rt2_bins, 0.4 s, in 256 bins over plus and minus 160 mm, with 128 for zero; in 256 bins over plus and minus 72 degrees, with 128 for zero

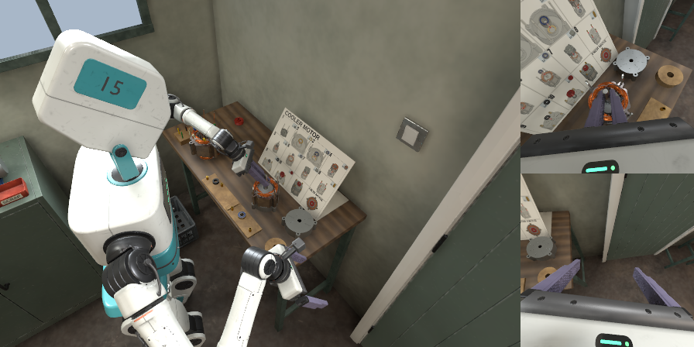R 491 -297 1021, 61 3 -79, 4 -100 0, 128. L 504 189 912, 56 -28 -78, -45 -89 0, 14. Camera 243 -632 1891, 19 65 -73, 96 -28 0

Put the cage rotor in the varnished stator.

0 128 128 128 128 128 128 0 128 128 126 128 128 128 188
